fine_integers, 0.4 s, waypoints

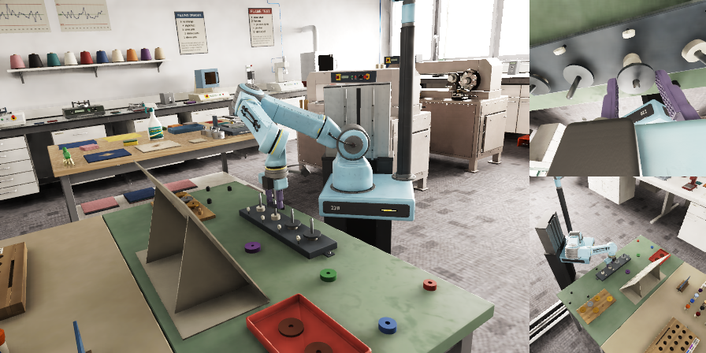R 421 -182 75, 0 0 -100, -64 -77 0, 47. Base. Camera 1408 132 481, -90 -32 -29, -31 95 -8
42128,-18215,7531,29515,-10746,-75,4682,0,0,0

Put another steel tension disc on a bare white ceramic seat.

42132,-18203,4533,29485,-10755,-49,3897,-1,0,0
